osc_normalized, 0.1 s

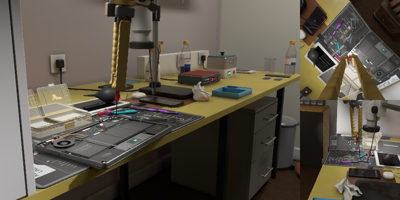R 860 -164 126, 11 -1 -99, -77 63 -9, 12. Camera 305 569 274, 51 -84 -22, -86 -52 0

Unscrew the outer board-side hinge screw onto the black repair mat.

[-0.002, 0.002, -0.003, -0.033, -0.001, 0.264, 1.00]
